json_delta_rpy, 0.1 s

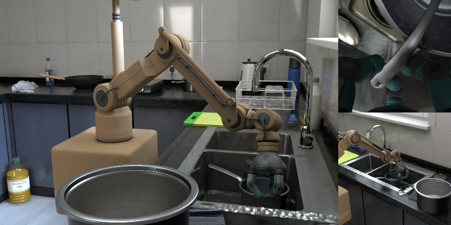R 661 -326 109, 5 -39 -92, 99 14 0, 23, tips 0 -26 119, 17 10 117, -18 10 117. Camera 652 -1364 569, -26 94 -21, 96 27 -2

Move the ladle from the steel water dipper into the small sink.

{"arm": {"position": {"x": -0.7, "y": -0.3, "z": 4.9}, "grip": 0.06, "thumb": {"thumb_x": 0.0, "thumb_y": -1.2, "thumb_z": 1.1}, "index": {"index_x": 0.2, "index_y": 0.1, "index_z": 1.1}}}
